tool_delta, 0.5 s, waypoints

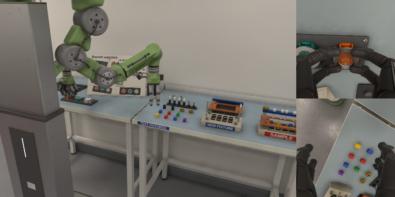R 33 476 1257, 0 100 0, -9 0 100, 126, tips 18 -74 147, 18 74 147, -18 74 147, -18 -74 147. L -530 589 1574, 0 100 1, -93 0 38, 16, tips 18 16 129, 18 -16 129, -18 -15 129, -18 15 129. Base. Camera 612, 0 36 93, 100 -1 0

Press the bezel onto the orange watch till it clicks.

R500504500501500500500 L500501489501502500485t500495499i500508497m500508497r500492497 B500500500
